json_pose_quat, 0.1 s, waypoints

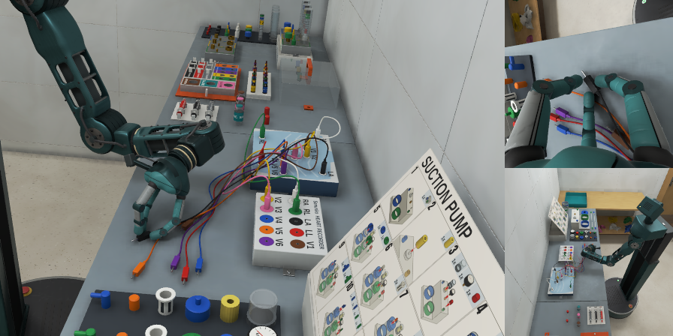R 288 -328 23, -43 -37 -82, 62 54 -57, 23, tips 0 -20 153, 17 10 152, -17 10 152. Base. Camera 242 -1289 705, 23 85 -48, 97 -22 9
{"arm": {"position": [0.288, -0.328, 0.023], "rotation": [0.124, -0.397, -0.868, 0.271], "gripper": 0.023, "thumb": [0.000, -0.020, 0.153], "index": [0.017, 0.010, 0.152], "middle": [-0.017, 0.010, 0.152]}, "base": [0.000, 0.000, 0.000]}

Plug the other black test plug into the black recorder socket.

{"arm": {"position": [0.289, -0.329, 0.013], "rotation": [0.124, -0.396, -0.869, 0.271], "gripper": 0.012, "thumb": [0.000, -0.013, 0.153], "index": [0.013, 0.008, 0.152], "middle": [-0.013, 0.008, 0.152]}}
